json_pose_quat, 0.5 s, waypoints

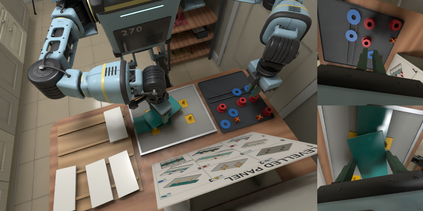R 482 -54 69, 0 -1 -100, -93 -36 0, 74. L 536 312 108, 1 0 -100, 100 -1 1, 13. Base. Camera 811 -108 701, -50 9 -86, 30 95 -7
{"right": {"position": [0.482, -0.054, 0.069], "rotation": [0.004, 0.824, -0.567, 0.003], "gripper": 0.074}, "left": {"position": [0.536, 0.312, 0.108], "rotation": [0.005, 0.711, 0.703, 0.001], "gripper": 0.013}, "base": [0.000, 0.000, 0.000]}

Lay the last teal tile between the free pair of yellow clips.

{"right": {"position": [0.484, 0.046, 0.065], "rotation": [0.004, 0.706, -0.708, 0.003], "gripper": 0.064}, "left": {"rotation": [0.005, 0.714, 0.700, -0.001]}}
